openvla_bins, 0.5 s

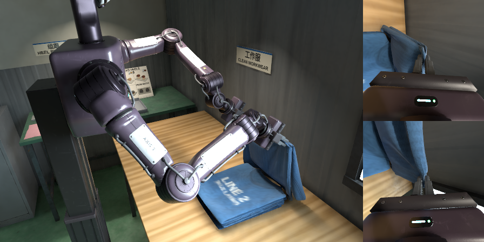R 387 79 962, 76 38 52, 52 -84 -15, 7. L 299 -10 1158, 77 37 52, 52 -84 -15, 7. Base. Camera 842, -6 -90 -44

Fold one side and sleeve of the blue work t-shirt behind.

96 151 125 129 129 126 0 96 151 124 129 129 125 0 128 128 128
